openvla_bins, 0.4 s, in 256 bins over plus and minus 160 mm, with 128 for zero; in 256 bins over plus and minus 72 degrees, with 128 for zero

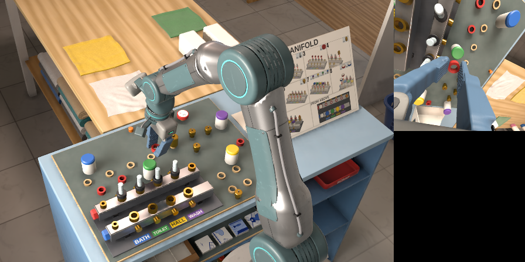R -123 38 1413, -15 60 79, -61 -68 40, 22. Base. Camera 1172, 5 -71 -70

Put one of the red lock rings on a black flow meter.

78 174 77 129 113 114 46 128 128 128
